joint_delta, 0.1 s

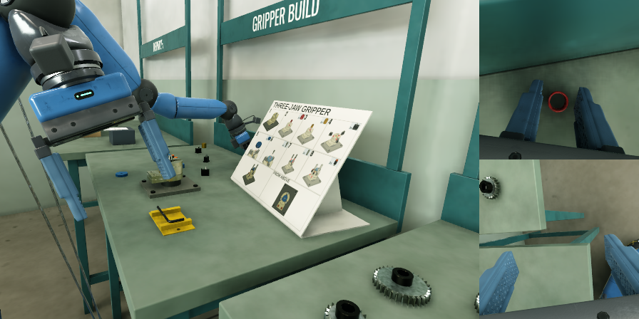R joints 17 -6 140 0 -110 -136, 412 -318 187, 40 -12 -91, -82 -50 -29, 94. L joints 28 32 55 12 -60 154, 663 484 24, 48 5 -87, 10 -99 0, 36. Torso joints 755. Base. Camera 518 -649 305, 8 97 -24, 100 -7 3

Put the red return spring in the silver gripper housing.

L500500501500500500495 B500500500
